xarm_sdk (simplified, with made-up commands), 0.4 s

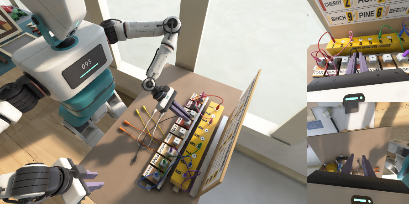R 400 -297 171, 7 25 -97, -96 26 0, 33. L 550 159 84, 83 7 -55, 8 -100 0, 11. Base. Camera 655 -271 788, -35 49 -80, 84 53 -4
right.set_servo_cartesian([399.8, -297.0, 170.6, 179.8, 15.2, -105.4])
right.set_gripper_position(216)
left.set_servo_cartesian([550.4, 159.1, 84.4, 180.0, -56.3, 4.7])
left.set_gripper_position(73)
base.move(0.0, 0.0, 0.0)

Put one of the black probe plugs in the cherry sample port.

right.set_servo_cartesian([400.1, -296.6, 170.3, 179.8, 15.2, -105.4])
left.set_servo_cartesian([550.3, 159.2, 75.2, 179.9, -56.2, 4.6])
left.set_gripper_position(0)
base.move(-0.1, 0.0, 0.0)
